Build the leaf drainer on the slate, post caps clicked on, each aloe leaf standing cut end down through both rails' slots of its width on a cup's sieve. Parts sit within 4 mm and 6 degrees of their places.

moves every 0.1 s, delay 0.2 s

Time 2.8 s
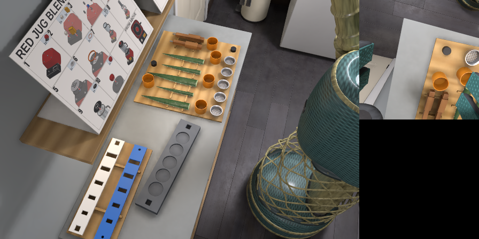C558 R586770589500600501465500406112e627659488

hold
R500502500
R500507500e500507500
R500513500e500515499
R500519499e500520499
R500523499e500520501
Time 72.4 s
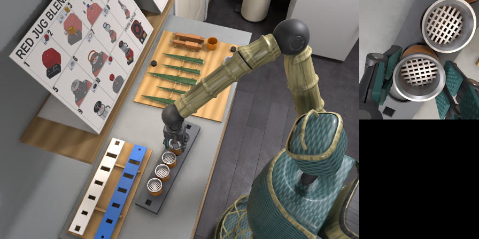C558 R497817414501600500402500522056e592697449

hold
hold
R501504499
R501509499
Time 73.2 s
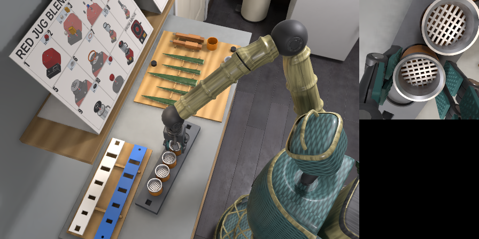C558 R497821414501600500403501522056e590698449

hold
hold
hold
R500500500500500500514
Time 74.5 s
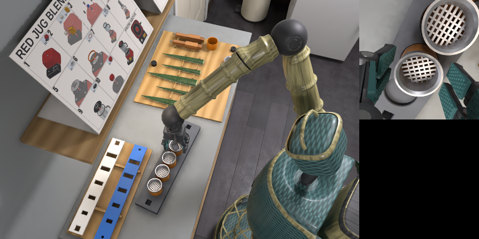C558 R497816415500600500403500522070e593696449

R521492542499491500500e531504535
R524500545500490500500e530507537
R525504545500490500500e531510537
R526505548500490499500e532511536
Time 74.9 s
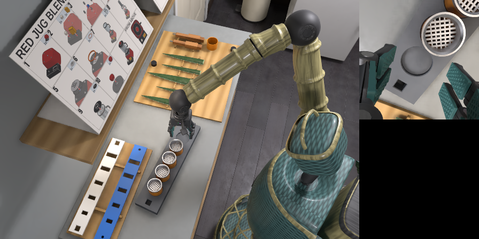C558 R504811429500600500401500512070e603697459

R526504549500489499500e533513534
R526504548500489499500e534514533
R526504547500490500500e535516532
R526504547500490500500e535517530
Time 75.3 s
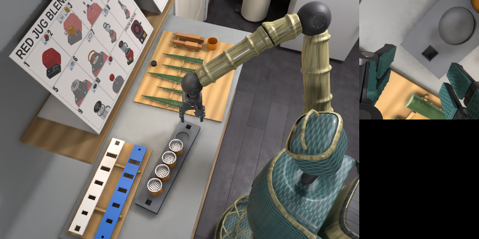C558 R517813452500600499400500493070e622704479

R526504547501490499500e535518528
R525504547501490499500e534520526
R525504546500489500500e535521524
R525504547500489500500e536522522
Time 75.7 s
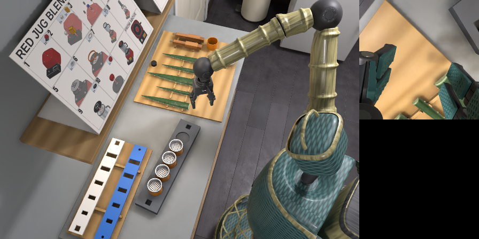C558 R529815473500600499402500478070e638713493

R525503548501490500500e534523521
R525503547501490499500e533523519
R525504547500490499500e532524517
R525504547500490500500e532525515
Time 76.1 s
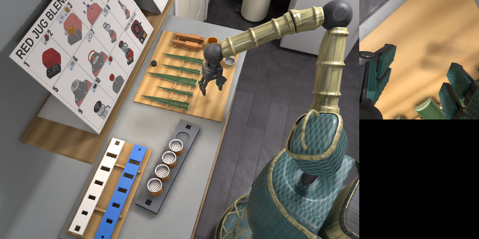C558 R541817494500600499407500462070e654723502

R525504548501489500500e531525514
R525503547501489500500e529525512
R525503547501490499500e527524510
R525503546500490499500e525524509
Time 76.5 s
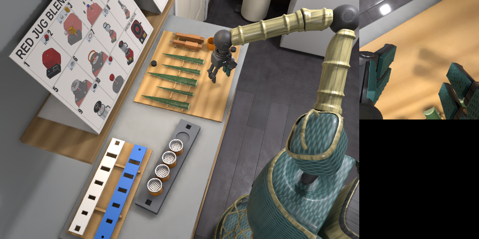C558 R552819515499600499415499448070e669735509

R524503546500490500500e523524508
R523503544501490500500e520522507
R519502536501492500500e514516505
R513501525501495499500e509510503
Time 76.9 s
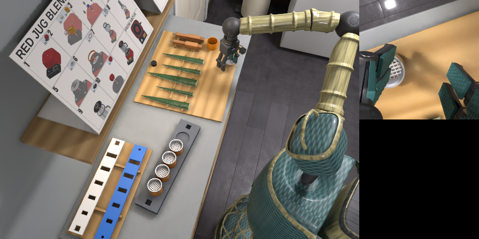C558 R562821533499600499423499437070e677744512

R506499513501497499500
hold
hold
hold
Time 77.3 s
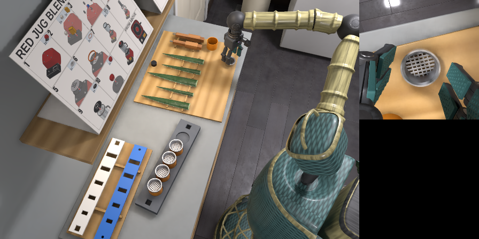C558 R567822542500600499427500431070e682750514

hold
hold
R498505500
R496511499
R496513499
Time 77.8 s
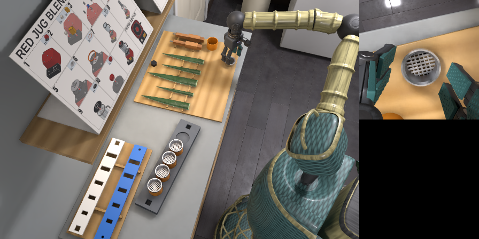C558 R567822542500600500427500431070e682749514

R498511499
R500506499
hold
hold
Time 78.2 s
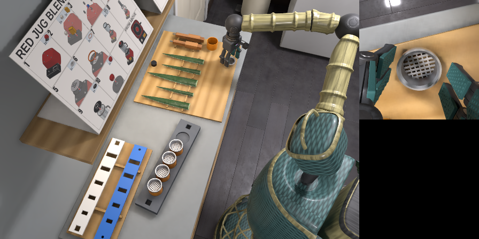C558 R566827542501600500427500431070e680750514

R500499499500500500483
hold
hold
R500500500
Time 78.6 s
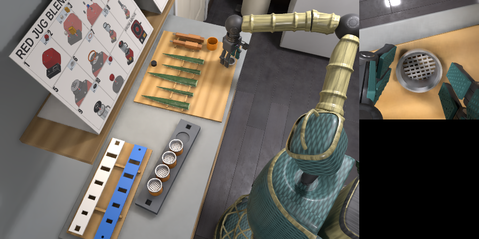C558 R566827542500600500427500431065e680750514

hold
R500500499500500500495
hold
hold
hold
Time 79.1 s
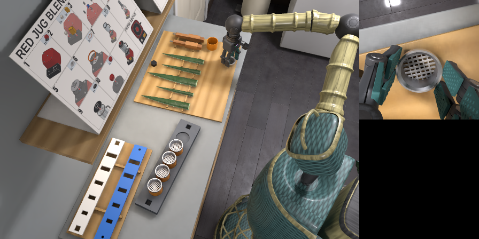C558 R566827542500600500427500431056e680750514

hold
R500487500
R498473502e501494496
R491467510500496501500
R483471522500491500500
R475483533500488500500
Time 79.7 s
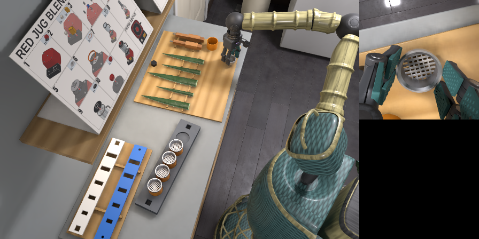C558 R565820543500600500428500431056e679748513

R469494540500486500500e461496508
R469499543500485501500e458501510
R470501541501485501500e460503509
R476500532501487501500
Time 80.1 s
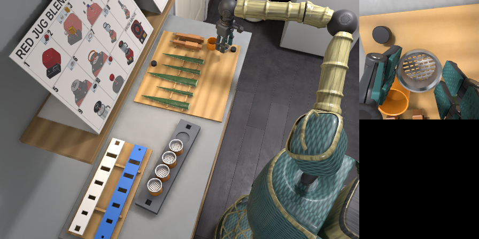C558 R556813556501600499440500420056e667745515

R482499523501491501500
R490499512501496501500
hold
R500499499501499500500
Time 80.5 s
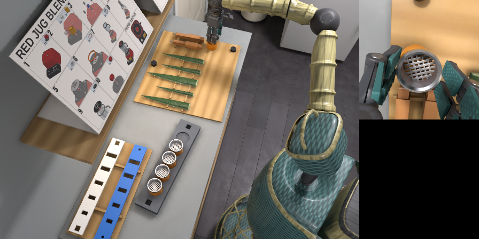C558 R545814572500600499457499410056e651746518

hold
hold
hold
R501499500
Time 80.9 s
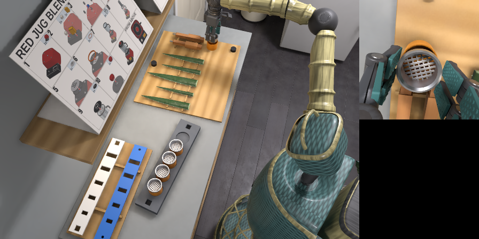C558 R545814572500600500458500409056e651746518

hold
R502499499
R501499499
hold
hold
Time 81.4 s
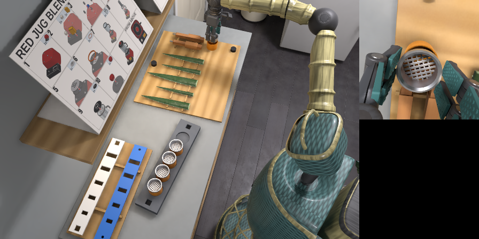C558 R546814572500600500458500409056e652746518

R499506499
R499512499
R499515499
R499513499
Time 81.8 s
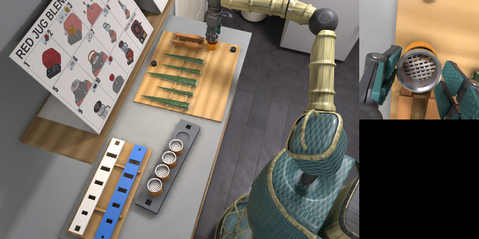C558 R546815572500600500458500409056e651746519

R500507499
hold
R500500499
hold
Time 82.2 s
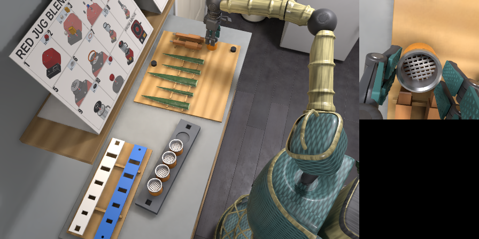C558 R545820572500600500458500409056e651747519

R500500499500501500510
R500500499500501500508
hold
hold
R499500500
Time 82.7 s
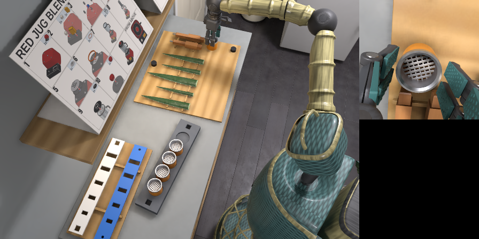C558 R545820572500600500457500410064e651747519

R500504500e501505503
R500509499
R500511499
R500508499
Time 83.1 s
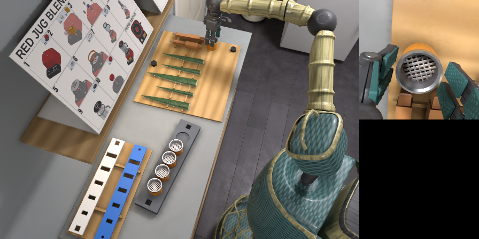C558 R545822572500600500457500410064e652749520

R500504499
hold
hold
R500500499500500500489
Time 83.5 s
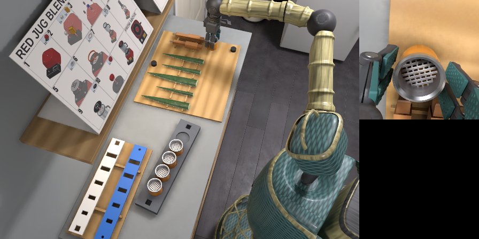C558 R545825572500600500457500410064e651749520

hold
hold
R500499500500500500495
hold
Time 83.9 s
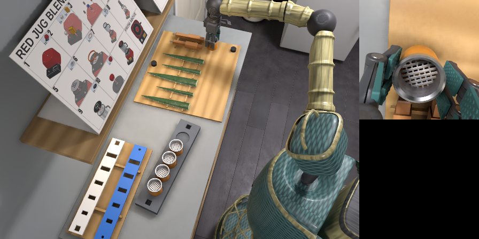C558 R545825572500600500457500410056e652749520

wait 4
R499499499
R498499498
hold
hold
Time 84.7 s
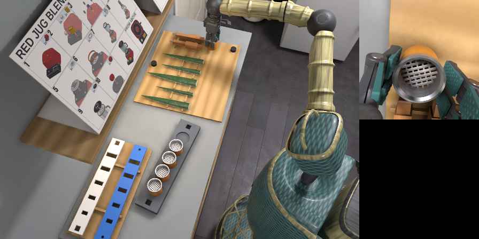C558 R545825572500600500457500410056e651749520

hold
R500487499
R499474498
R496465488500503500500e501488493
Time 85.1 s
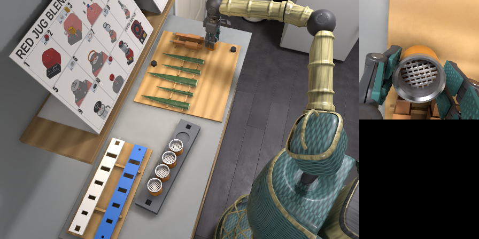C558 R545824572500600500457500410056e651748520

R493466477500506500500e501485491
R490478464501509499500e501483490
R487490454500512499500e499484490
R486497450500514500500e498484490
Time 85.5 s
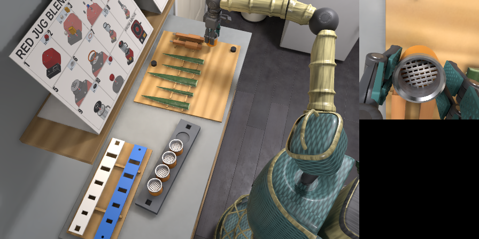C558 R543811565500600500451500413056e652742516

R486498450500514500500e497484490
R487498450500514500500e494483489
R486498449500514500500e492482488
R486498449500514500500e490481487
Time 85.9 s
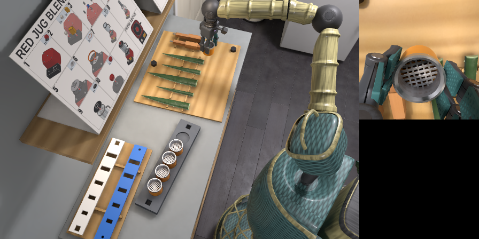C558 R537809543500600501434501424056e650734511

R486498449499513500500e488481486
R486498449499513500500e486481485
R485498450500514500500e485480484
R485498450500514500500e483480482
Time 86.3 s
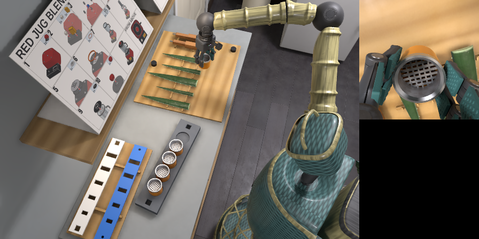C558 R530809521500600500420500440056e645725505

R486498449500514500500e482479480
R486497449500514500500e481479479
R485497450500514500500e480480478
R485498450500513500500e479480476
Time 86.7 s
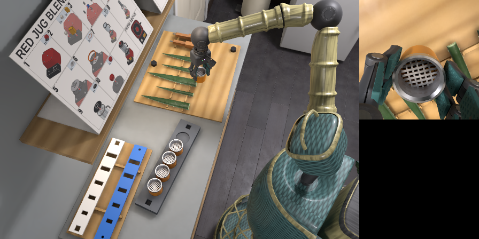C558 R524808499500600501409501458056e637716496

R486498450500513501500e479480475
R486498449500514501500e478480473
R485498449499514500500e477481471
R485498449499514500500e477482469
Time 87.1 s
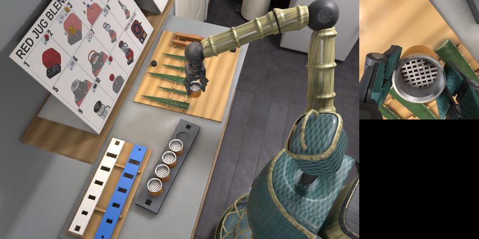C558 R517807477500600501402500478056e627706484

R485497450500513500500e478483467
R485497450500513501500e478484466
R485498450500514501500e478485465
R485498450500514500500e478486464
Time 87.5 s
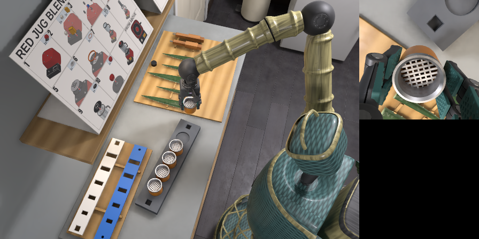C558 R511806454500600500400500499056e616698469

R486500451500513500500e478488464
R490510463500509501500
R494521477499506501500
R497525491499503500500
